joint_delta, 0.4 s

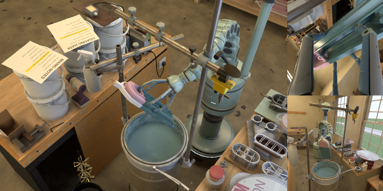R joints -15 5 7 23 -78 15 -5, 675 -113 316, 73 -47 -50, 55 84 0, 116, tips 0 -64 199, 84 -27 192, 37 52 195, -38 52 195, -84 -27 192. Torso joints 121. Camera 1443 519 1525, -49 -42 -76, -64 77 -2

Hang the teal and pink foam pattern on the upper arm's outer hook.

R426495529488417530508484t500513500i500500500m495492501r503493501l499499500
